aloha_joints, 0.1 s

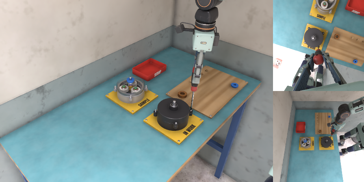R joints -17 12 -14 112 4 56 -33, 446 35 1094, 0 0 -100, 56 -83 0, 31. Torso joints 418. Base. Camera 83 720 1583, 56 -57 -60, -72 -70 -1
[-0.301, 0.210, -0.247, 1.950, 0.065, 0.986, -0.570, 0.22, 0.418, 0.000, 0.000, 0.000]

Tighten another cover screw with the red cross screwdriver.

[-0.404, 0.220, -0.366, 1.953, 0.096, 0.982, -0.095, 0.00, 0.416, 0.000, 0.000, 0.000]
